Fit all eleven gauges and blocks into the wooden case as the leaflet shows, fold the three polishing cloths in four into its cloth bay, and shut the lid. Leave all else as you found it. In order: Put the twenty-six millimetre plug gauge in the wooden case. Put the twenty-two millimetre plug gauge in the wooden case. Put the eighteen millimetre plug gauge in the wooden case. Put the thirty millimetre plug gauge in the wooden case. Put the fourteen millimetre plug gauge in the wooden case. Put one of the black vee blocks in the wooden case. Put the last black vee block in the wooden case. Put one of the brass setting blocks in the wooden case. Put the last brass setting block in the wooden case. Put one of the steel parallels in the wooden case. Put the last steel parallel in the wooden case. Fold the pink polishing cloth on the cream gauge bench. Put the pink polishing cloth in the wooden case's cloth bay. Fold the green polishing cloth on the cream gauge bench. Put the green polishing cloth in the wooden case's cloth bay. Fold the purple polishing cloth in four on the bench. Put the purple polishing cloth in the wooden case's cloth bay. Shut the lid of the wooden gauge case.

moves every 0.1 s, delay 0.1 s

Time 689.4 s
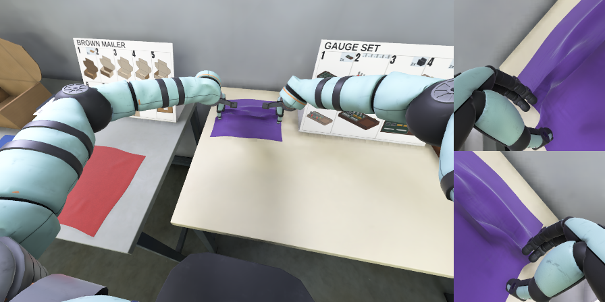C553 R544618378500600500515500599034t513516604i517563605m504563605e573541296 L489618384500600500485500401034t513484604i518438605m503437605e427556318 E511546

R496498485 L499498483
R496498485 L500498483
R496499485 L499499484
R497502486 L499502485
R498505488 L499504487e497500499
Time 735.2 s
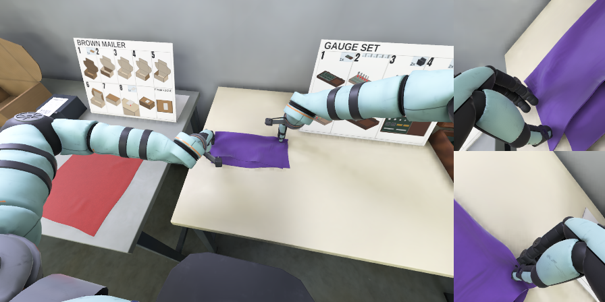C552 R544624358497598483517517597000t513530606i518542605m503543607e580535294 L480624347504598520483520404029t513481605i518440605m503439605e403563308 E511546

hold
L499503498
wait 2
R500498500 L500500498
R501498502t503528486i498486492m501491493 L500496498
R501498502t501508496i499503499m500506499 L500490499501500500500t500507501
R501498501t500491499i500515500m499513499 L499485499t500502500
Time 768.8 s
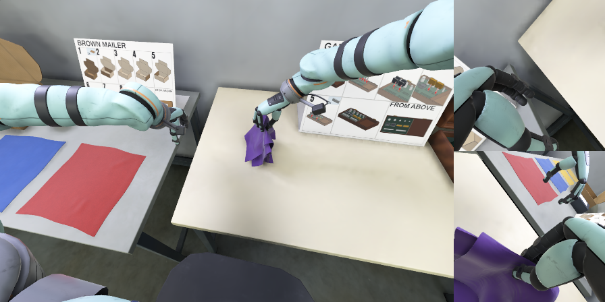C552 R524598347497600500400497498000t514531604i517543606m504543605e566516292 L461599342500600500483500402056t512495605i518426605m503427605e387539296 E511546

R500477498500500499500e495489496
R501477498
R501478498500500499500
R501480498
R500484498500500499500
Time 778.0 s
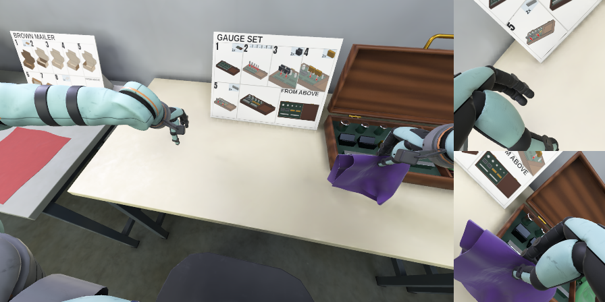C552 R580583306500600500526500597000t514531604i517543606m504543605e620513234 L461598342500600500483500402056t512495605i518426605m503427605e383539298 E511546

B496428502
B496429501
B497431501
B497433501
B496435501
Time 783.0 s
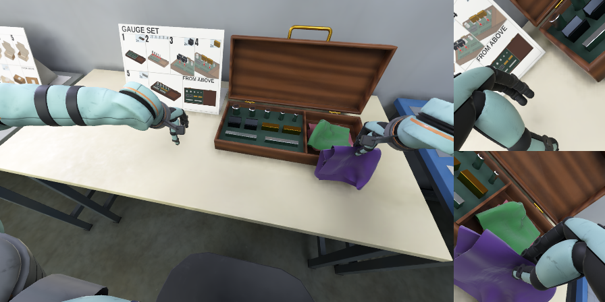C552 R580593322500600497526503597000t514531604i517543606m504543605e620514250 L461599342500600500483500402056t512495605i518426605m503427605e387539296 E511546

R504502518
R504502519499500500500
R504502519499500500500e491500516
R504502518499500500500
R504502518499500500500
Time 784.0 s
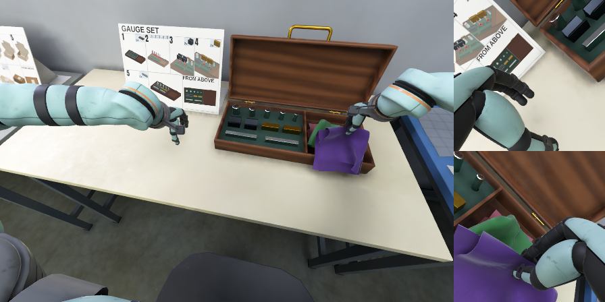C552 R584598343498600491526509596000t514531604i517543606m504543605e612517265 L461598342500600500483500402056t512495605i518426605m503427605e387539296 E511546

R504506517499500500500
R503506517499500501500
R504506517
R504506517500500500500
R504507517499500500500
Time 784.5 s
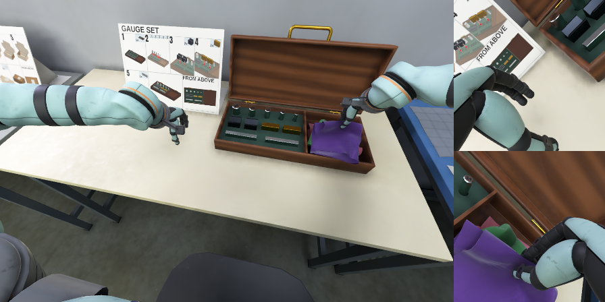C552 R586602353497599489525512596000t514532604i517543606m504543605e608522273 L461598342500600500483500402056t512495605i518426605m503427605e387539296 E511546

R503508517
R503508516
R503507513500500500500
R503505510
R502504507500500500500
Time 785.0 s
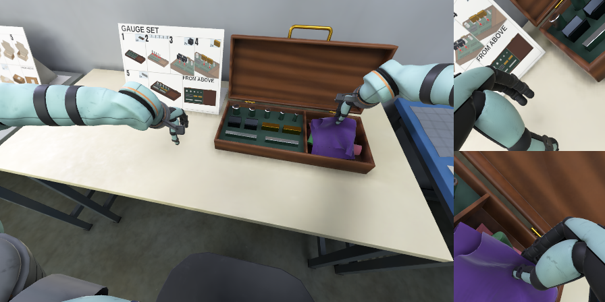C552 R588607362496599487525514596000t514532604i517543606m504543605e604529279 L461598342500600500483500402056t512495605i518426605m503427605e387539296 E511546

R501502505
R501500502
hold
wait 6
R501499499
R501500501500501500500
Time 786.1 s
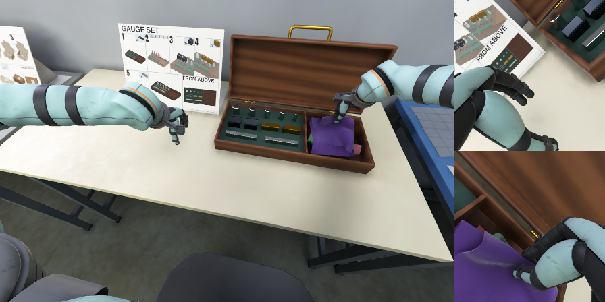C552 R589608364496599487525514596000t514532604i517543606m504543605e602531281 L461598342500600500483500402056t512495605i518426605m503427605e387539296 E511546

R501502502
R501503503
R500504504
R501504503
R501504502
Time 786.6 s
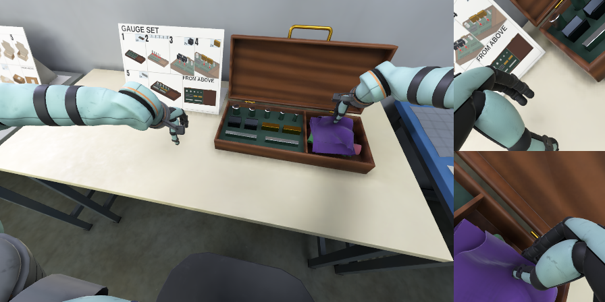C552 R589610366496599487526514596000t514532604i517543606m504543605e601534283 L461598342500600500483500402056t512495605i518426605m503427605e387539296 E511546

R501503501
R500502500
R500501500
Rt502522490i499486493m500496497
Rt500503498i500505500m499508500
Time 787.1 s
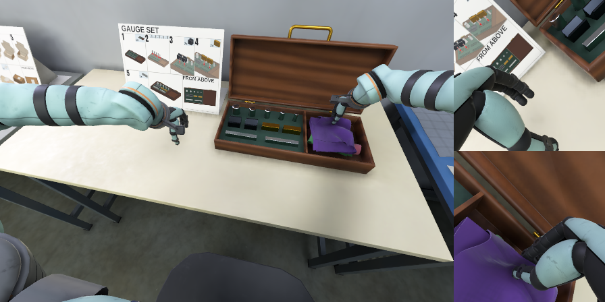C552 R589613367496599487526514596000t514532604i517543606m504543605e600536284 L461598342500600500483500402056t512495605i518426605m503427605e387539296 E511546

R500498499t499488500i500511499m499517500
Rt499485501i501517500m500516500
Rt499483501i501517499m500513500
Rt499492500i500509500m500505500
Rt500498500
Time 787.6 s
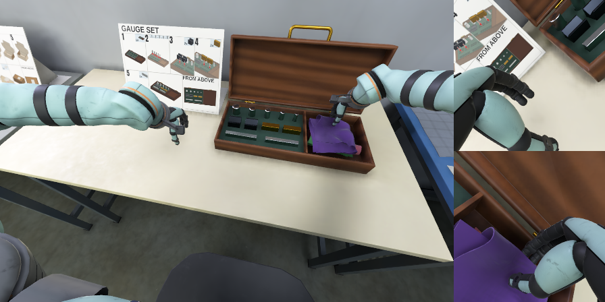C552 R589613368496599487526514596026t513520605i518558605m503559605e600536284 L461598342500600500483500402056t512495605i518426605m503427605e387539296 E511546

hold
Ri500499500
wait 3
R500498499
hold
R500498499
hold
R500497499
hold
hold
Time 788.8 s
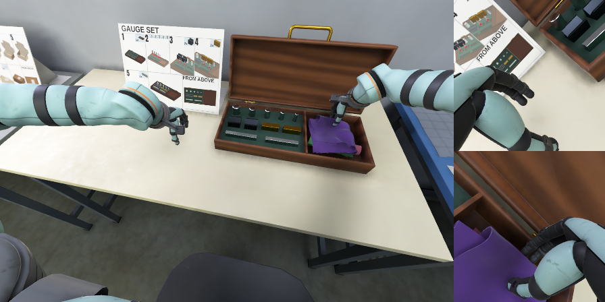C552 R590612368496599487526514596030t513518605i517561605m503561605e599536284 L461598342500600500483500402056t512495605i518426605m503427605e387539296 E511546

R501498499
hold
hold
hold
R499495498
R499492498
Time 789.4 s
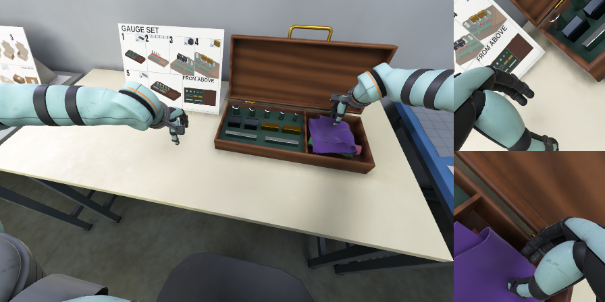C552 R590612368496599487526514596030t513518605i517561605m503561605e599536284 L461598342500600500483500402056t512495605i518426605m503427605e387539296 E511546

R499488499499499500500
R499485499
R499483498500500500500
R500483497
R499482495502500499500
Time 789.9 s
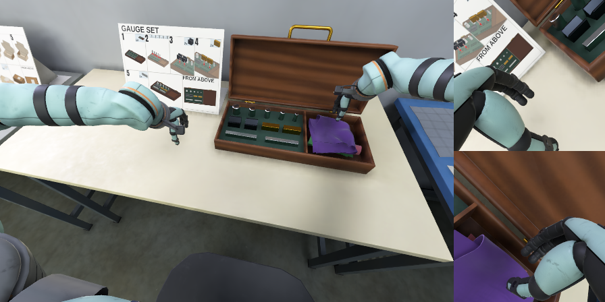C552 R589605368497599486525514596030t513518605i517561605m503561605e600533283 L461598342500600500483500402056t512495605i518426605m503427605e387539296 E511546

R499483493503500499500
R499483492504500499500
R499484491504500499500
R498485492503500499500
R498488493502500500500
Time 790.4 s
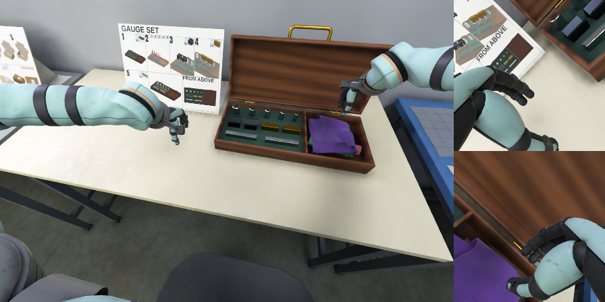C552 R589597365498600492526508596030t513518605i517561605m503561605e603525279 L461598342500600500483500402056t512495605i518426605m503427605e387539296 E511546

R499491495501500500500
R500494496501500500500
R500496498
hold
hold
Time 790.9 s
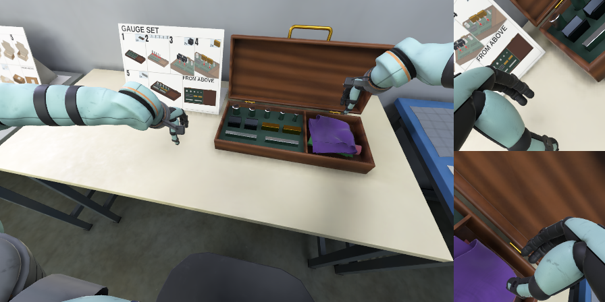C552 R588594364499600494526506596030t513518605i517561605m503561605e605522276 L461598342500600500483500402056t512495605i518426605m503427605e387539296 E511546

R498500497
R496502496
R495503496499500500500
R493504496498500500500
R492506495498500500500
R492507495498500501500
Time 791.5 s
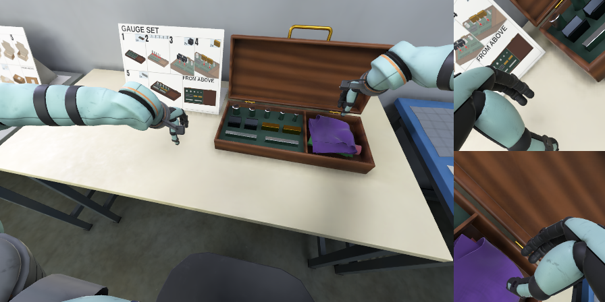C552 R586596362499600493526507596030t513518605i517561605m503561605e604523277 L461598342500600500483500402056t512495605i518426605m503427605e387539296 E511546

R492507495
R491506494499500501500
R491506494498500500500e494500505
R491507494498500500500
R491507495498500501500
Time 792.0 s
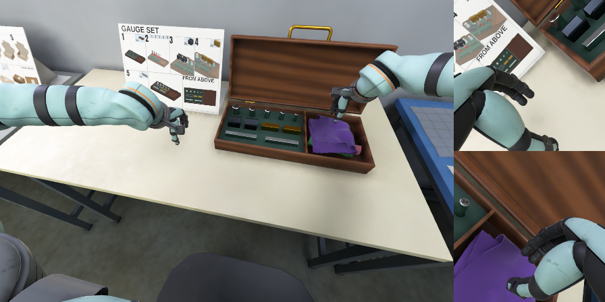C552 R582600360498599490526511596030t513518605i517561605m503561605e602523278 L461598342500600500483500402056t512495605i518426605m503427605e387539296 E511546

R492507495498500501500
R494507496
R495509496
R497510497
R498511497
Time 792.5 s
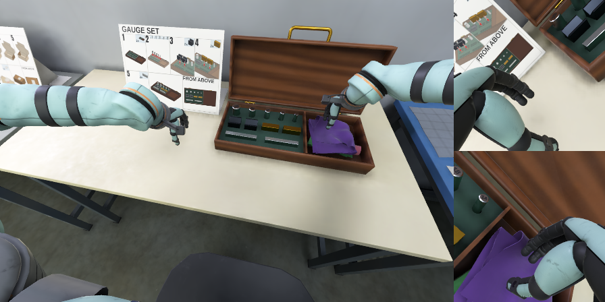C552 R578606358497599487525513596030t513518605i517561605m503561605e601525280 L461599342500600500483500402056t512495605i518426605m503427605e387539296 E511546

R498510497500500500500
R498510496
R498509494
R498507491
R498505489
